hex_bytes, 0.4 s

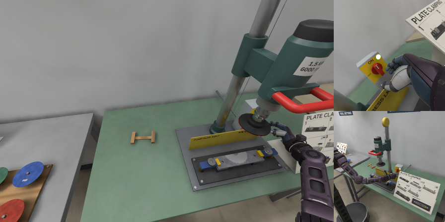R 492 506 421, -60 30 74, 78 0 63, 28, tips 13 19 104, 20 59 105, 6 59 105, -8 34 56, -18 32 50. Base. Camera 668, 0 69 72, 100 0 0

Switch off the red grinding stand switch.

81C86289D800800800A7F800800800800800800800800800800800800800800800800800800
